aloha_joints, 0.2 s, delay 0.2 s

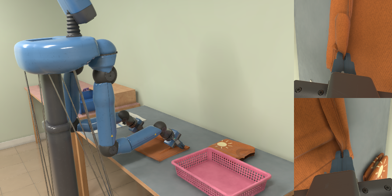R joints -2 -8 108 2 -55 -92, 539 -195 23, 70 5 -71, 71 5 70, 4. L joints -25 -14 114 -22 -61 -58, 480 115 28, 70 5 -71, -71 -5 -70, 4. Torso joints 664. Base. Camera -479 -1469 759, 51 82 -25, 84 -54 -6
[-0.429, -0.243, 1.994, -0.390, -1.071, -1.011, 0.04, -0.032, -0.148, 1.892, 0.031, -0.964, -1.613, 0.04, 0.664, 0.000, 0.000, 0.000]

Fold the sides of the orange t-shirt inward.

[-0.414, -0.213, 2.007, -0.337, -1.168, -1.063, 0.24, -0.030, -0.110, 1.897, 0.035, -1.088, -1.610, 0.23, 0.664, 0.000, 0.000, 0.000]
